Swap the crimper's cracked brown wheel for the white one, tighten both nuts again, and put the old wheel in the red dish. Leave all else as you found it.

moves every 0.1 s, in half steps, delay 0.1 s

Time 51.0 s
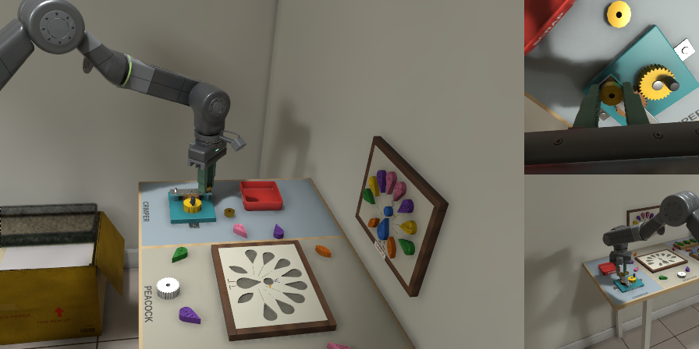C528 R483658517500600499469499405025e408554484

R496490499500478500500
hold
hold
R496490499500502500512
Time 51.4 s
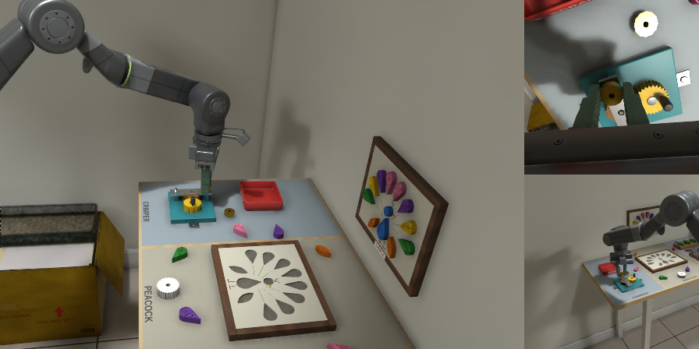C528 R483658517500600499497499400025e408554484

hold
hold
hold
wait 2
R499502496500508500500
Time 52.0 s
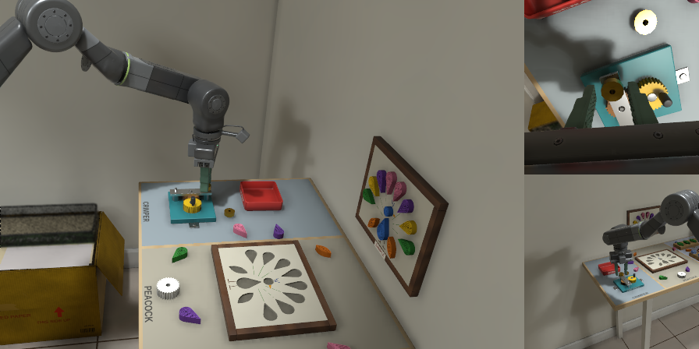C528 R482657517500600499497499400037e407554484

R499500496500548500500
R499498497500592500500
R498500499502610501500
R498500499502614501500
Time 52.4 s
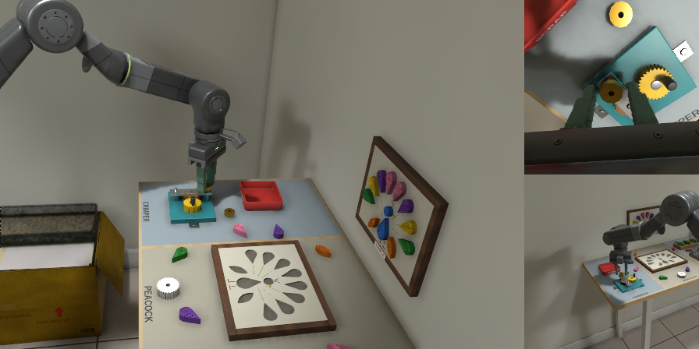C528 R483657517500600499452500412037e408554484

R499498497500614500500
R498498499500614500500
R496498499500614500500
R496500499500612500500
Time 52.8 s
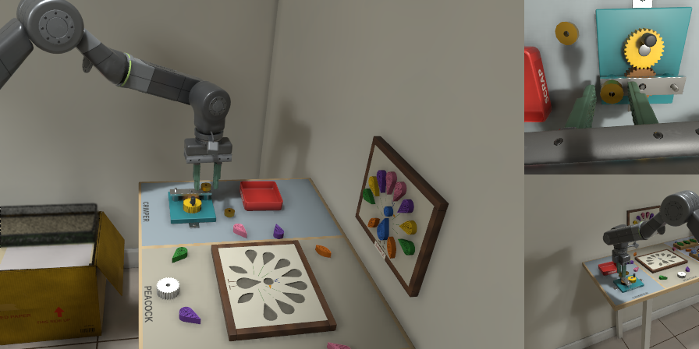C528 R483657517500600500402500481037e408554483

R498498499500612500500
R499498497500614500500
R499498497500614500500
R498498499500614500500
